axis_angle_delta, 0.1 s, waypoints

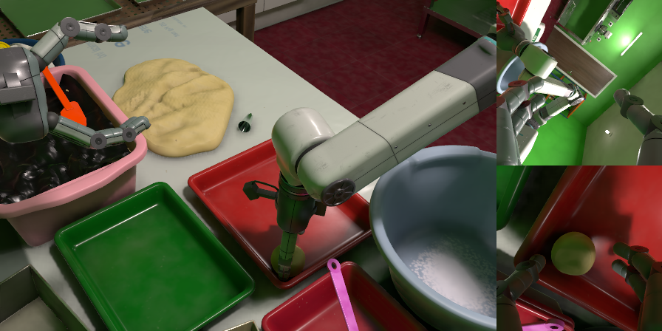R 579 -45 839, 0 0 -100, 64 -77 0, 79, tips 0 -49 146, 12 47 147, -12 47 147. L 672 157 1198, -6 -98 -18, 55 -18 81, 83, tips 0 50 146, 12 -49 147, -12 -49 147. Camera 220 329 1521, 57 -44 -69, -59 -80 3

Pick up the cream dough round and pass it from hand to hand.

right position: 0.0 0.0 -1.1; rotation: -0.63 -0.42 0.65 0.5; gripper: 8.0; thumb: 0.0 0.0 0.0; index: 0.0 0.0 0.0; middle: 0.0 0.0 0.0
left position: 0.1 0.0 -0.1; gripper: 8.3; thumb: 0.0 0.0 0.0; index: 0.0 0.0 0.0; middle: 0.0 0.0 0.0
